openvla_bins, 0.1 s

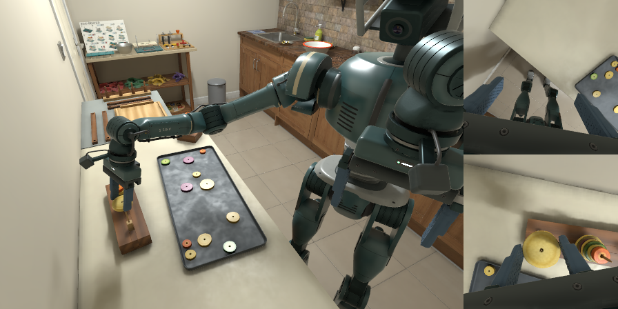R -310 129 734, -18 91 37, -76 -37 53, 55. L 211 87 375, 0 82 57, -80 -35 49, 110. Base. Camera 690, 0 -82 -57

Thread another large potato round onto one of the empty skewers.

128 136 134 128 128 128 123 128 128 128 128 128 128 255 128 128 128
